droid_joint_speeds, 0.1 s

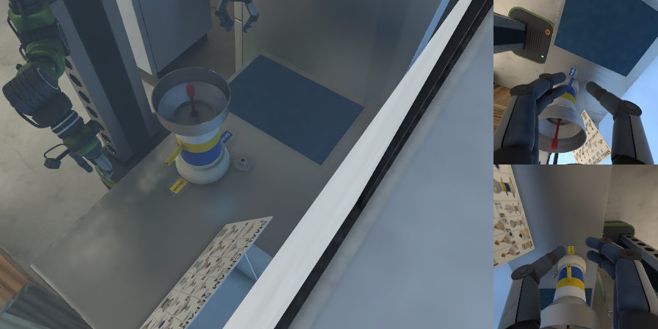R joints 32 0 118 22 -84 149, 457 -408 1092, 0 0 -100, -100 -6 0, 30, tips 0 -24 146, 12 23 147, -12 23 146. L joints -19 2 129 -23 -96 -153, 465 132 1162, 0 0 -100, 96 29 0, 29, tips 0 24 145, 12 -23 147, -12 -23 146. Torso joints 821. Base. Camera 1004 -580 1844, -31 44 -85, 81 58 1

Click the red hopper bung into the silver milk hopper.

done
